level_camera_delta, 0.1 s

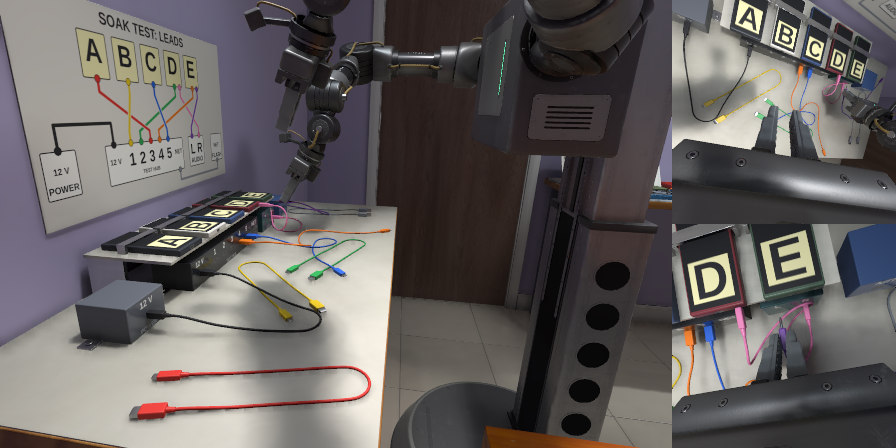R -131 226 998, -49 87 9, 17 -1 99, 8. L -85 18 659, -34 87 34, 15 -31 94, 16. Base. Camera 321, 0 29 96, 100 -2 0

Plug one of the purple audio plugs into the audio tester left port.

R488531499500500500492 L499500501500500500500 B500500500
